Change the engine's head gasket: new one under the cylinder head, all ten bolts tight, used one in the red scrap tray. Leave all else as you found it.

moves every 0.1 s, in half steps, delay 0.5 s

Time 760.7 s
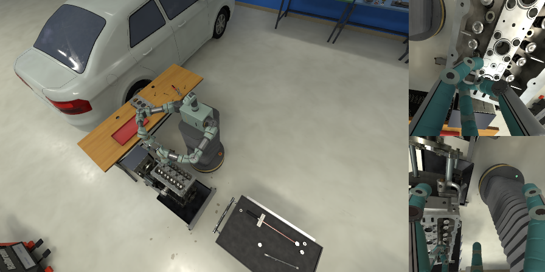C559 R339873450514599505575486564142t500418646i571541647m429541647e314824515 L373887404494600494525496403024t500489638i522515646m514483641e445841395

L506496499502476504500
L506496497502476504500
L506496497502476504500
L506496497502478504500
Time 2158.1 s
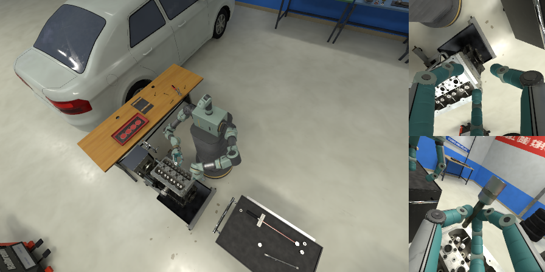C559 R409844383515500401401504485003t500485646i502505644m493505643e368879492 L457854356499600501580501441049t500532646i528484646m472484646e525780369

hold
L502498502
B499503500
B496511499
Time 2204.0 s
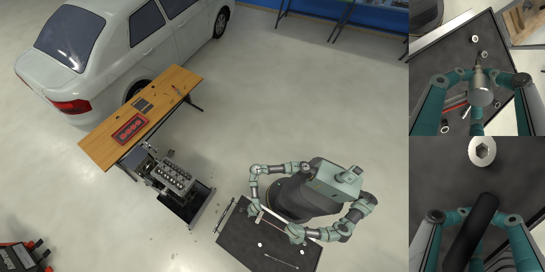C559 R562918294495600493557508581000t500489642i501510640m499499638e573843367 L632872243540588474572452450015t500519646i512494645m488493645e680818256

Ri484482485m516492487
hold
hold
hold
R502484498497500494500m517492486 L508494495500500504500
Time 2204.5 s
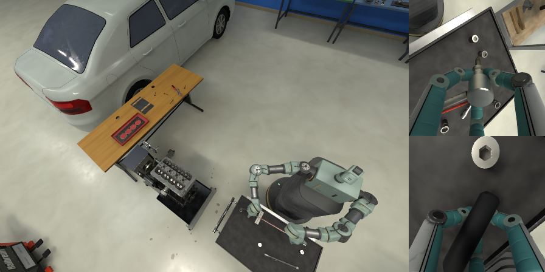C559 R561918294495600493557509582000t500489644i501510642m499499639e573843366 L632872243540588474572452450015t500519646i512493645m488493645e680818256

R499472494493500491500 L509492489503500506500
R495452488493500489500m517491486 L512490479505500512500
R492436483493500493500t500521487i482479481m520489482 L513488472507500513500
R490416477495500494500t500524485i479478477m523488478e502464482 L516484464510500519500
R491402473t500526482i476476473m525486474 L520482458512500523500
R493390469500500500500i476476472m525486473 L521482454513500525500
R496382466t500526482 L521480452513500527500
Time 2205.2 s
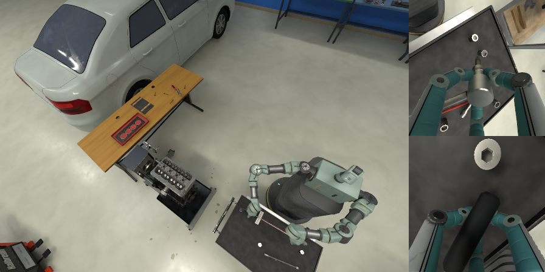C559 R561916293498600491557508581000t500489644i501510642m499499639e573843367 L633872241538589475573454449015t500519646i512494645m488493645e681817255

R498380464500502502500 L521480450513500527500
R502384460i476476472 L523482447513500527500
R514414446494500497500 L532488438508500521500
R525446433489498493500m523487477 L545492429501500514500
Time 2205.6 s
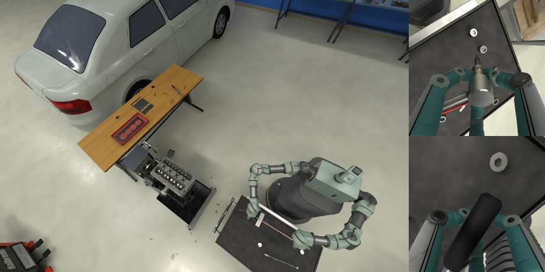C559 R559903289501599488557509581000t500490643i500510642m500499639e573838365 L634871235528594481578466447015t500519646i512494645m488493645e688818247

R534474422487498495500t500527481 L554496420495498511500
R536480420490498501500 L558496416493498509500
R536482420493500507500e515488428 L558496416493498509500
R536480420495500509500e518486426 L560496415493498509500e553528464
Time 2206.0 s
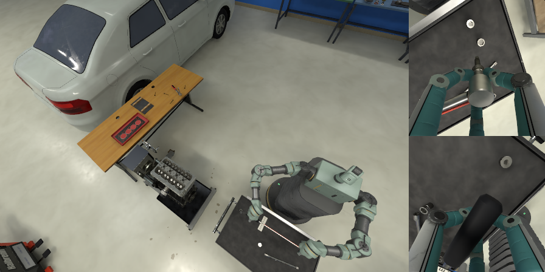C559 R558884282500599488558510581000t500490643i499511641m501499639e575829359 L637868227513599489582483445015t500519646i512493645m488493645e698820236

R536480420495500511500e522488425 L560496415493498509500m530525470
R534482422495500511500e526494425 L561498413493498509500
R534482422493500511500e528496425 L559498413493498507500
R534478420493500509500e534492422 L560494415493498507500
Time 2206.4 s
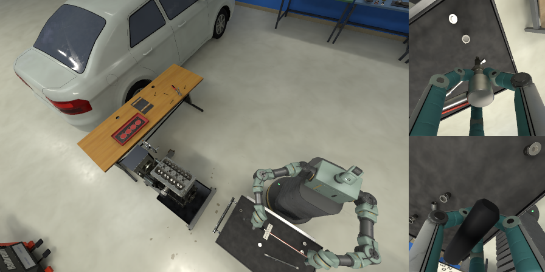C559 R563879268501598483556514582000t500490643i498511641m502500638e576826349 L644868213506599488583489446015t500519646i512493645m488493645e709822228

R538476418493500509500e538494422 L560494415493498509500
R540476421493500509500e540496419 L558494420493498509500
R532482444e532496440 L542496443
L525496471
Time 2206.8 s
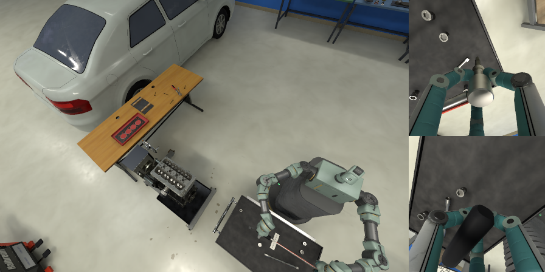C559 R569876254496598480555519582000t500490643i498511641m502500638e580824337 L653868198500599486584492447015t500519646i512493645m488493645e719827221

hold
Rt500526482
hold
Rm522487478
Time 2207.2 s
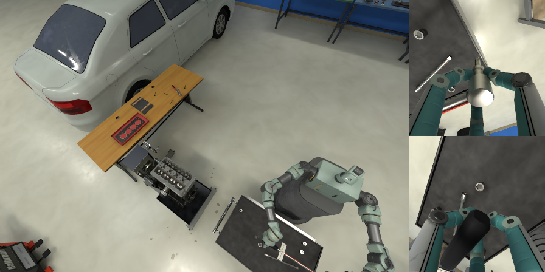C559 R576873239491597477553524581000t500491643i498511641m502500638e586822325 L661868184494598483585495448015t500519646i512493645m488493645e728831218

B500497500
B500492500
Ri478475473 L504494502 B500486499
R493498509 B499480499
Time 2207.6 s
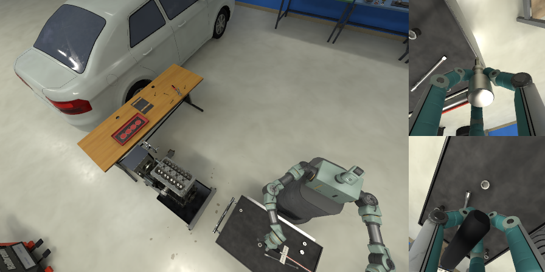C559 R577873237490597476552525581000t500490643i498511641m502500638e588821322 L663868182494598482585496448015t500519646i512493645m488493645e730832217

B499473498
Rm521487479 B499467499
Li469524470m530525471 B500462498
Rt500525483i479475474 B499457498
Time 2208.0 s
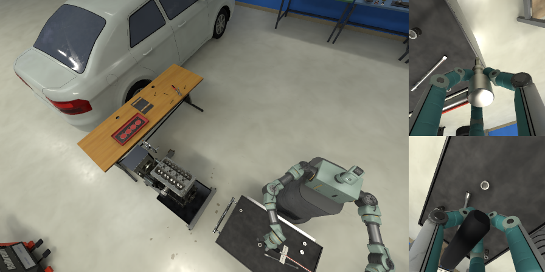C559 R576873237490597476552525581000t500490643i498511641m502500638e587821322 L662869182494598482585496448015t500519646i512493645m488493645e729832218

Rm520487480 B499452497
B499447498
Rt500523484i481478476m511491489 B499442497
Rt500516490i487483484m499498504 B498438497
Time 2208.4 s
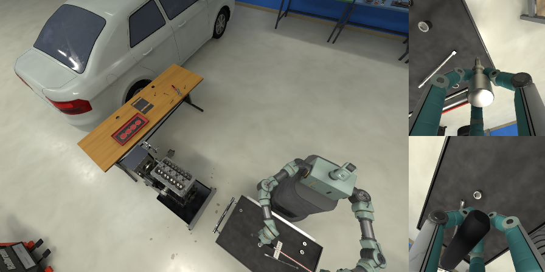C559 R567873244490597476553525581000t500491643i498511642m502500638e579821329 L652868189494598482585496448015t500519646i512493645m488493645e720831223

Rt500512493i496486493m493503511 B498434496
Rt500509496i501489499m491505513 B499431497
Rt500507499i503490503m491506514 B499428497
Rt500505501i505491505m490507515 B498426497
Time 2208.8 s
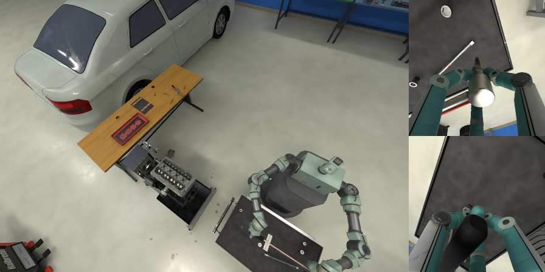C559 R550873257490597476553525581006t500498640i491505636m518491623e563821340 L635868201493598482585496447015t500520646i511493645m488493645e705832234

Rt500503501i508492505m488507514 B498425496
Rt500502500i509492504m487507512 B498423496
Rt500502500i508492503m487507511 B498422496
Rt500502500i508493503m487507511 B498422496
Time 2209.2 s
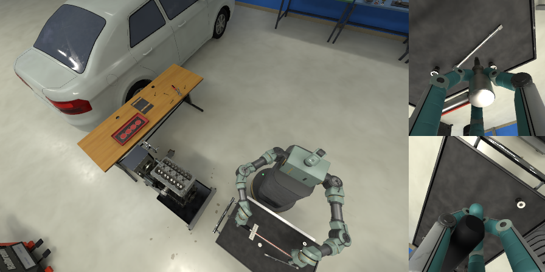C559 R528873274489597476554525580008t500501641i486504635m518489626e543821357 L613868217493598482584496446015t500520646i511493645m488493645e683832249

Rt500502499i507493502m486507510 B498422496
Rt500502499i507494502m487507510 B498422496
Li470524471 B498423496
Ri506494501m487507510 B498426496
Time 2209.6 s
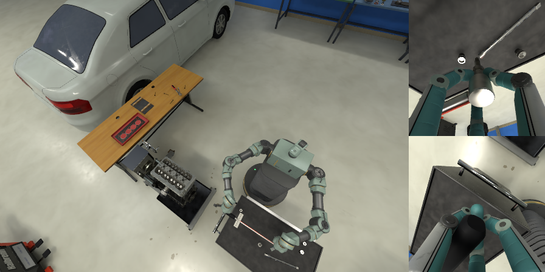C559 R503873294489597477555525580004t500498646i491506642m515492634e519821376 L587868236493598482584496445015t500520646i511493645m488493645e658832267

L504492504 B498428496
Rt500502498m487507509 B499430497
Ri504494500 B499433497
Rt500503498 B499437497
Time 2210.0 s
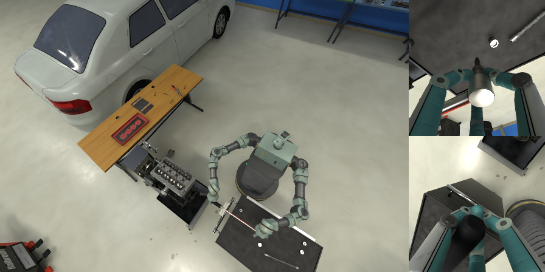C559 R473873317489597477556525579002t500495647i496507645m513494636e488821402 L557868258493598482583496444015t500520646i511494645m488493645e626832291

Rm487506509 B498441497
B499445497
Ri501494499m487505509 B499449498
B499454498
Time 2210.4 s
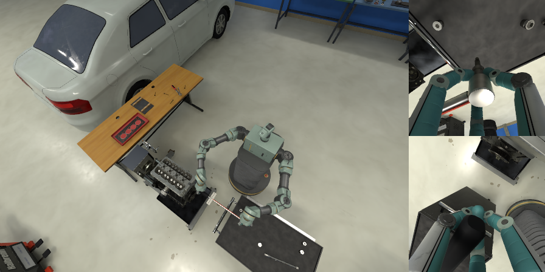C559 R453873334489597477557525578002t500493648i499507646m512495637e471821416 L537868274493598482583495444015t500520646i511494645m488493645e608831304

B499460498
B499465498
B499471499
B499477499
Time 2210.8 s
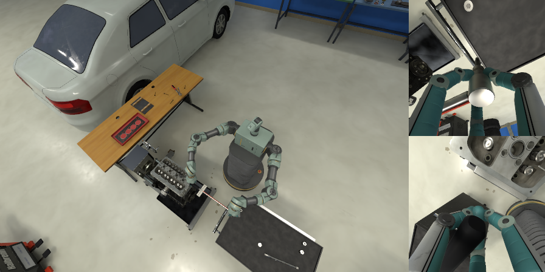C559 R434873350489597477558525578002t500493648i502507647m512496637e452821432 L517868289493598482582495443015t500520646i511494645m488493645e588831319

B500483499
B500489499
hold
B501495498
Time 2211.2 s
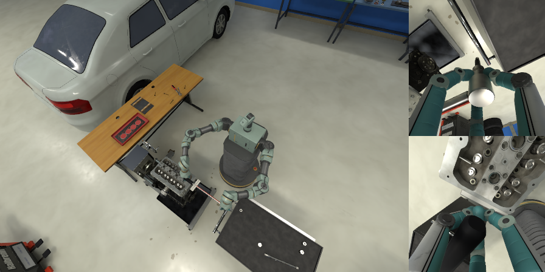C559 R421873360489597477558525577002t500493648i502507647m512496638e439821443 L504868300493598482582495443015t500520646i511494645m488493645e575831329

L506496501498500498500 B503487496
L502494504t500466477i471524472m529525472 B505476492
B507466489
B509457485
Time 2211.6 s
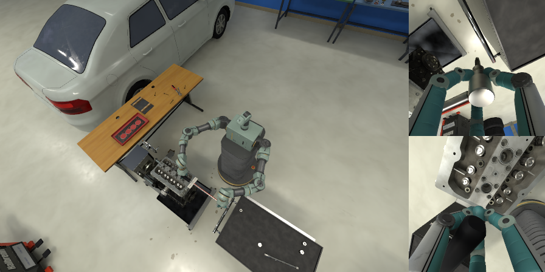C559 R416873365489597477558525577002t500493648i502508647m512496638e433821448 L499868304493598482582495442015t500520646i511494645m488493645e569831334

B510449482
B511442480
B512436478
B513432477
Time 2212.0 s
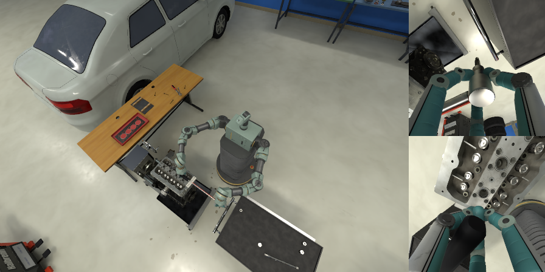C559 R411873368488597477559526577002t500493648i502508647m512496638e429821452 L493869306492598482581496441015t500520646i511494645m488493645e563831336

B514429475
B514428475
B514428475
B513430476
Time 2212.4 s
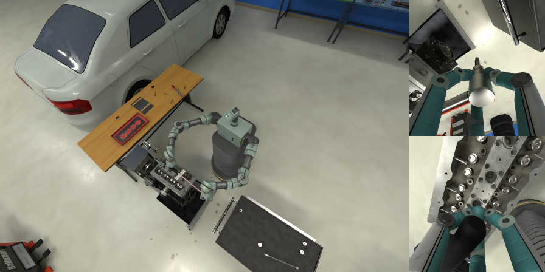C559 R386873387487597478563525573002t500493648i502508647m512496638e411821468 L465868321492598482578495437015t500520646i511494645m488493645e539831346

B513434477
B512439479
B511445481
B509453483
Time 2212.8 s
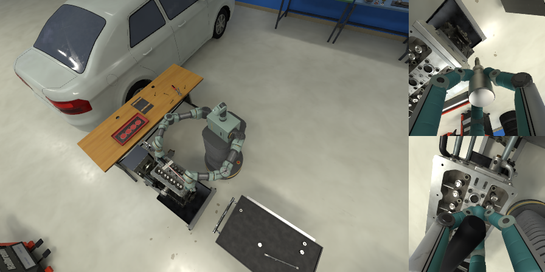C559 R353873416486597479568525568002t500493648i502508647m512496638e381821497 L426868344491598483573495431015t500520646i511494645m488493645e499831365

B507461486
B506471490
B504481494
B502491497
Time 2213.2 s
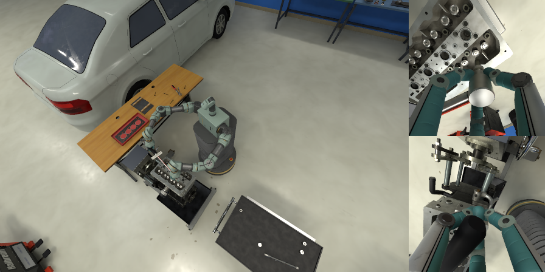C559 R330873438485597479572525565002t500493648i502508647m512496638e365821515 L400868362490598483569495428015t500520646i511494645m488493645e477831377

hold
hold
hold
hold
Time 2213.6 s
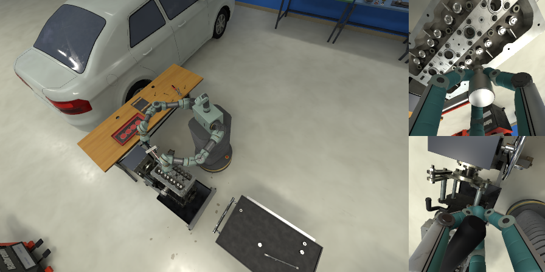C559 R316873453484597480574525562002t500493648i502508647m512496638e353821530 L383868375489598483566495425015t500520646i511494645m488493645e459831388

hold
R504506504498500498500 L501504510
R510518503 L501514514498500498500
R511528507496500498500 L502522518496500498500
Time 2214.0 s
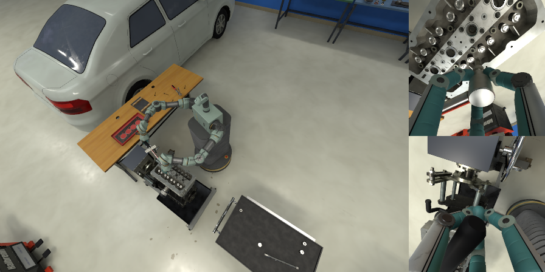C559 R316873453483597480574525562002t500493648i502508647m512496638e351821532 L383868375489598484566495425015t500520646i511494645m488493645e457831389

R507528509 L498520518i472524473
R505518510 L498512516498500498500
R505506506 L497502512
hold
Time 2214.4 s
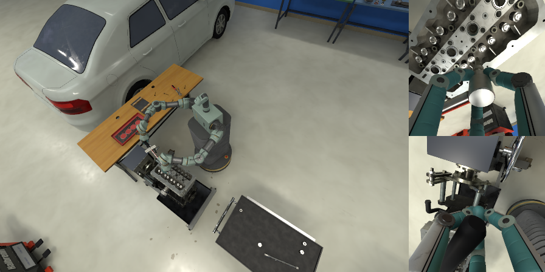C559 R316874454484597480575525562002t500493648i502508647m512496638e351821532 L382869376489598484566495425015t500520646i511494645m488494645e456831390

hold
hold
R504508498498498498500 L501502506498500498500
R502522498 L499512506496500498500
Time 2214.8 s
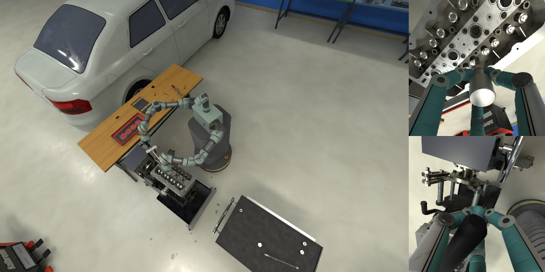C559 R316879455484596478575526561002t500493648i503508647m512496638e350825535 L382873378490598482566493425015t500521646i512495645m488494645e456834389

R502532498 L497522506
R502530496 L496524504498500498500
R503522494 L498522502
R505516493 L500516502
R506506495 L500508502
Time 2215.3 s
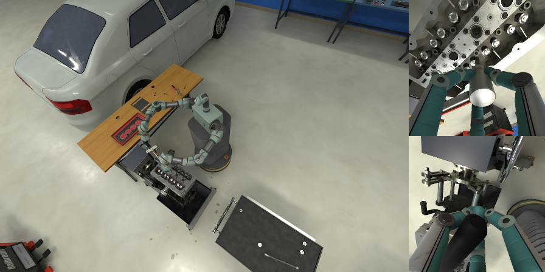C559 R316880455485596478575526561002t500493648i503508647m512496638e349825535 L382873378490598482566493425015t500521646i512495645m488494645e456834390

L500500504
hold
Lt500465476i472523474m528524473
hold
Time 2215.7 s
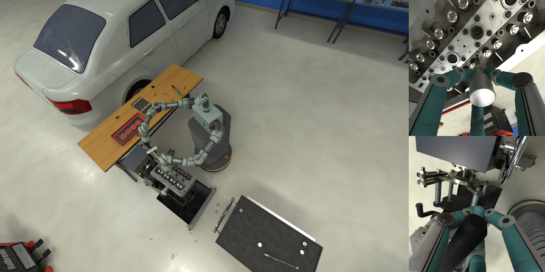C559 R315886455486596477574526562002t500493648i503508647m512496638e349830535 L381878378491598481566492425015t500521646i512495645m488494645e455837390

hold
R508496499 L502498504
R508498499 L502502504
R508502497 L502506504
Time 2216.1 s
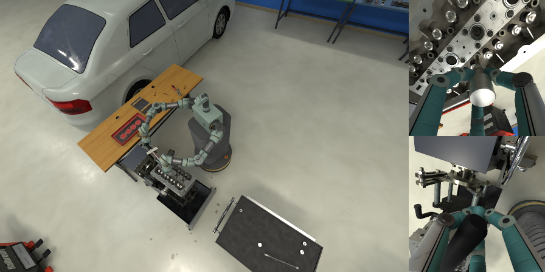C559 R315888455485596477574526562002t500493648i503508647m512496638e349831535 L381880377491598481566492426015t500521646i511495645m488494645e455838390

R508504497 L502504504
R508504495 L502504504
R508502497 L500502504
R506500497 L500504504
R506502497 L500504504
R506504497 L500506504
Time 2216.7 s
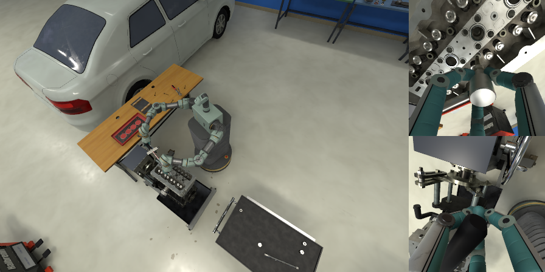C559 R315889455485596477574526562002t500493648i503508647m512496638e349831535 L381882377491598481566492425015t500521646i511495645m488495645e455839390

R506506497 L500506504
R506502497 L500502504
L500498504
L500496504498500500500
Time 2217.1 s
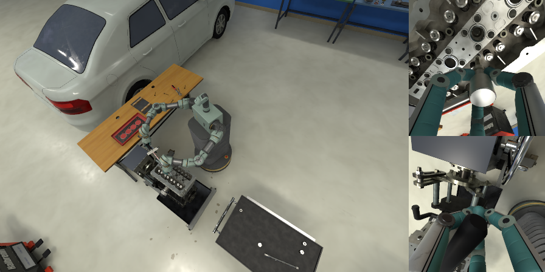C559 R315891454486596477574526562002t500493648i503508647m512496638e349832535 L380883377491598481566492425015t500521646i511495645m488495645e455840390

hold
hold
R523498510500506498500 L503496506500506500500
R541502524498512498500e497490526 L505496506500512500500t500464475i473523475m528523474
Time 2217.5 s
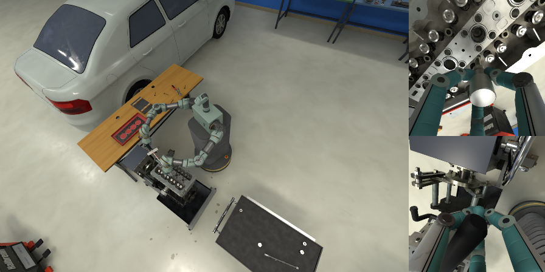C559 R314893454485596477574526562002t500493648i503508647m512496638e348833534 L380885377491598481566492425015t500521646i511495645m488495645e455841390

R560504538498518496500 L507496507498518500500
R571506545498522496500 L507496507498522500500
R583506548500524496500 L507496505498526498500
R592510551500526496500 L507496505500528496500
R602510552497528494500 L507496505500530496500
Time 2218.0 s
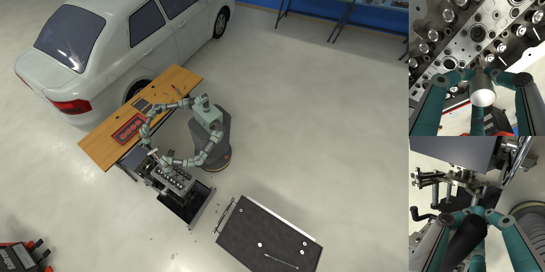C559 R315893454485596477575526561003t500493648i503508647m512496638e348833535 L380885377491598481566492425015t500521646i511495645m488495645e455842390

R610512551497530494500 L507496505500532496500
R615512546497532494500 L505496506498532496500
R619512542497532494500 L505496506497532494500
R623512537497532494500 L505496506495532494500
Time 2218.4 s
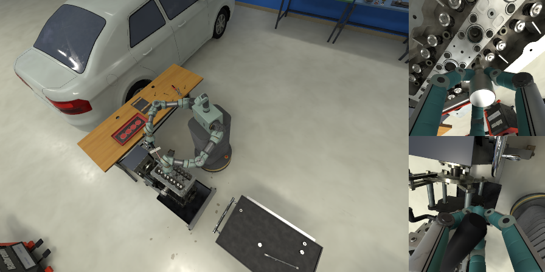C559 R325895461485596478582525551003t500492648i503507647m512496638e347831544 L381885377489598482556491418015t500521646i511495645m488495645e457843389

R624510533497530494500 L504496504498532496500
R627510527500530496500 L504496504496534496500
R629510521498530496500 L506496503498534496500
R632512516498530496500t500506496i503498499m485509507 L506496503496534496500
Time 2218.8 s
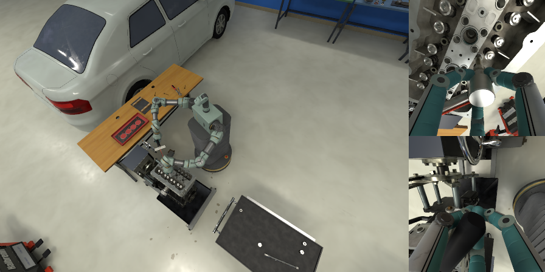C559 R341897469484596479591523536004t500490649i503507647m511495639e348828552 L381885377488598484541490409015t500521646i511495645m488495645e457844388

R632512510498530496500t500504496i505499499m483511507 L504496504498532496500
R633510506500532496500t500507495i505499499m485510506 L504496504498532496500
R635508500500532496500t500511494 L504494504498534496500
R636506494500532496500t500515493i501498499 L504494504498534496500i474525475
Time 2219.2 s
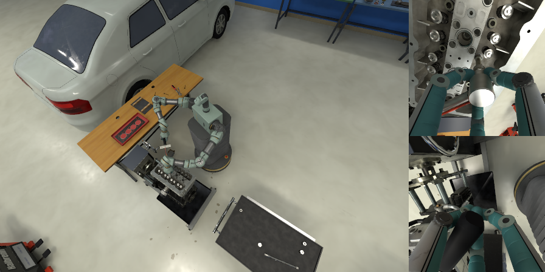C559 R359900475483597480596520517004t500487650i503507647m509495640e348825552 L381885377488598484523487404015t500521646i511495645m488495645e457845388

R634506490498530498500t500517493i501498500 L504494504496534496500
R617504488498526498500t500518493 L504496504498528496500
R599502488500520500500t500520493 L504496504498524498500
R577498490500516500500t500521492 L504496504498518498500
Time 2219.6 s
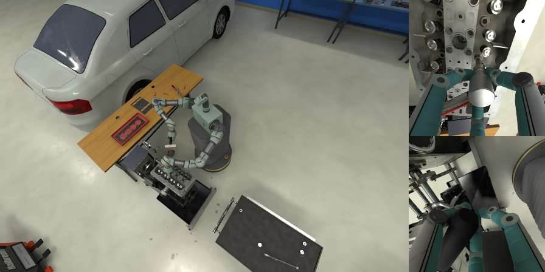C559 R378902477482597482598518499009t500480650i508507647m494502645e350821540 L382885377488598484504485401015t500521646i511494645m488495645e458846388

R563498491500512502500t500522492 L504496504498514500500
R546496495t500522491
Rt500523491
hold
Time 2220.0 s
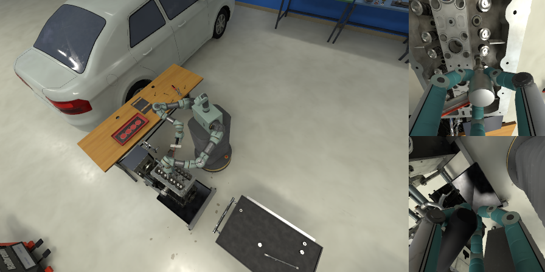C559 R397904475482597483597514481010t500481648i509505646m491505646e356817520 L382885377488598485486483402015t500521646i511494645m487495645e458847388

Rt500522490 L504496504500502500500
hold
Li474526475m529521474
R516494500502500504500t500520490 L502494504500500500500
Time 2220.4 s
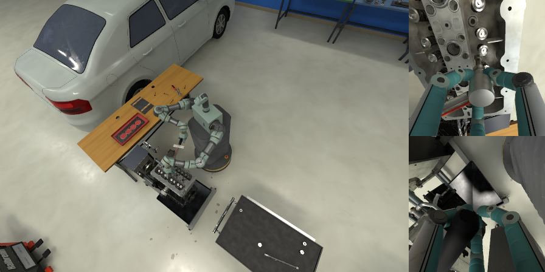C559 R405905474482597484595513473007t500485648i509505646m491505646e361815510 L382885377488598485478482404015t500521646i511494645m487495645e458847388

R487490507504490504500 L501492506500490500500
R455486515505482506500t500520490 L499490506500482498500
R457480517503482506500 L499484508500482500500
R479476512t500515492 L501478508
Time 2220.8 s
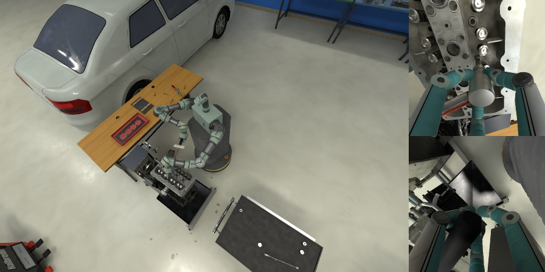C559 R405905474483597484595513473005t500489647i509505646m491505646e361815510 L382885377488598485477483404015t500521646i511494645m488495645e458847388

R503472508t500511494 L505472510500498500500
R504470504t500508495 L505472508500500500500
R486474505503496506500t500505496 L504476504500496502500i472525473
R467478508502490504500t500503497m500495499 L502480504500490502500
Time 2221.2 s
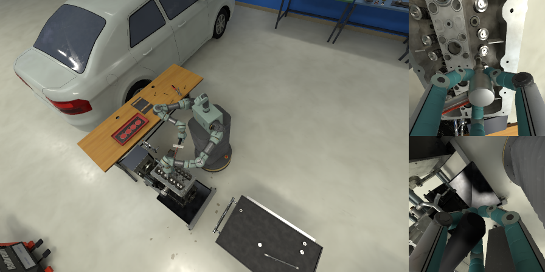C559 R399904475484597484597513480001t500497644i509506647m491506647e356816520 L382884377490598484485483403015t500521646i512495645m488494645e456846389

R447484510502486504500t500502498m501494499 L500486504500486502500
R435488511500482504500t500501499m501494499 L501490506500482502500
R423488510500480504500t500500499 L501494506500480504500
R414486507502476504500t500499500m501494499 L502494504500476504500
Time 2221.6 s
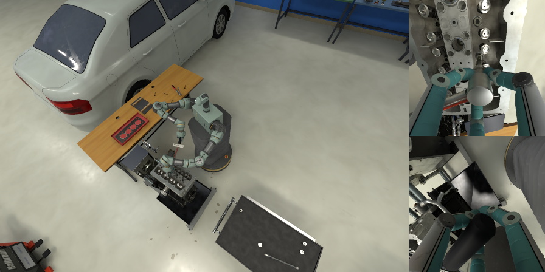C559 R399900476482597484597515482001t500499643i510507647m491509647e357813521 L382881378491598485486484402015t500520646i513495646m489494645e455844390

R404484502502474504500t500498500 L502494502502474504500m527523475
R397484497503472506500t500498500m501495498 L502492502502470504500
R387482492503468506500t500498501 L500494502503468506500
R380480484503466506500t500499501 L500494504503466506500
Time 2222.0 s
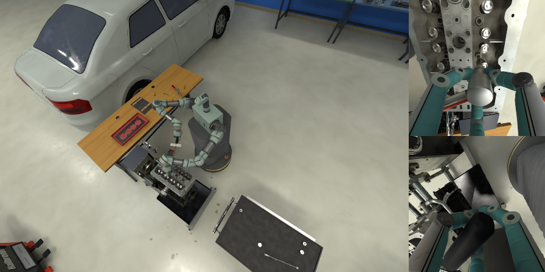C559 R388898477482597483598517493002t500496644i510506647m491507647e353814533 L382880378490598485497484401015t500520646i512495646m489494645e455842390

R375478477503464506500t500499501 L502494504503466506500
R374478471503464506500m500497499 L502494504503464506500
R377476463503464506500 L502494502503464506500
R381476456503464508500 L502494502505464506500
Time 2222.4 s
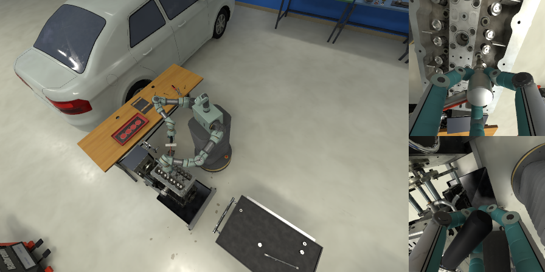C559 R372897477482597482598519507003t500492645i510505647m491504647e350818545 L381880378491598485512486402015t500520646i512495646m489494645e455841390

R384474450503464508500t500501499m499497500 L502494500505466506500
R389474443503464508500m499498500 L502494502505466506500
R399474442501466506500 L502494502503468506500
R414476445501470506500t500502499m499498500 L502492502502470504500
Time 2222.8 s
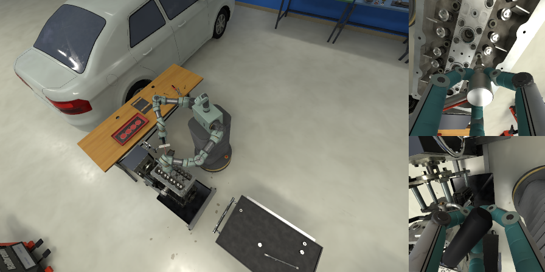C559 R350894473484597481594521528004t500490647i509505647m492504646e349823553 L381880378491598485533488406015t500520646i512495646m489494645e456839390

R437480456500476504500 L504494502502478502500i471524472m527524475
R456482468500484504500 L504492502502484502500
R472486479500488504500 L504494502500490502500
R480488484498492504500t500503499 L504492502500492502500
